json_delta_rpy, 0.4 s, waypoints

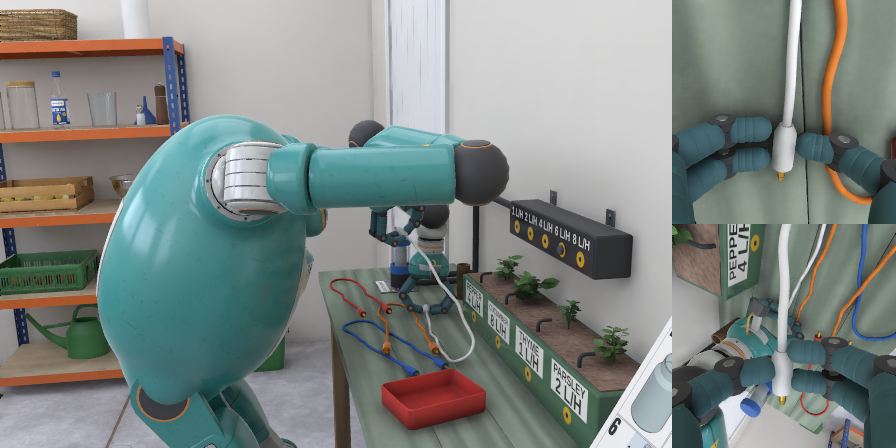R 349 30 205, 35 33 -88, -86 -27 -44, 7, tips 0 -14 129, 12 10 131, -12 11 131. L 421 135 -3, -7 -1 -100, -99 13 7, 16, tips 0 17 129, 12 -16 128, -12 -17 128. Base. Camera 86 -1211 497, 10 97 -20, 99 -11 -3

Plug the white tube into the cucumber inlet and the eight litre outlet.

{"right": {"position": {"x": 0.3, "y": 0.3, "z": -0.8}, "rotation": {"roll": -0.2, "pitch": -0.1, "yaw": -0.5}, "grip": 0.00, "thumb": {"thumb_x": 0.0, "thumb_y": 10.2, "thumb_z": -5.5}, "index": {"index_x": 0.0, "index_y": -9.2, "index_z": -4.7}, "middle": {"middle_x": 0.0, "middle_y": -9.2, "middle_z": -4.5}}, "left": {"position": {"x": -4.0, "y": 1.0, "z": -11.0}, "rotation": {"roll": 0.2, "pitch": 1.2, "yaw": -0.1}, "grip": 0.11, "thumb": {"thumb_x": 0.0, "thumb_y": 0.8, "thumb_z": 1.1}, "index": {"index_x": 0.0, "index_y": 2.0, "index_z": 3.0}, "middle": {"middle_x": 0.0, "middle_y": 2.0, "middle_z": 3.0}}, "base": {"forward": -0.7, "left": 0.0, "turn_left": 0.0}}
